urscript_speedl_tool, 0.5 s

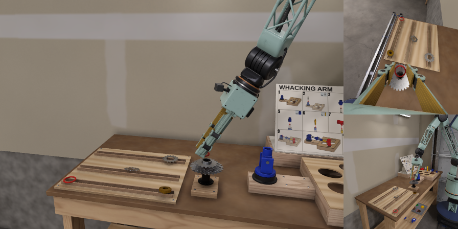R 111 366 885, -51 86 6, 11 -1 99, 43. Base. Camera 519, 0 27 96, 100 -1 0

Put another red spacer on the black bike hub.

speedl(in_tool([-0.038, 0.004, 0.023, -0.02, 0.00, 0.01]), a=5)
rq_move(207)
set_base([0.000, 0.000, 0.000])
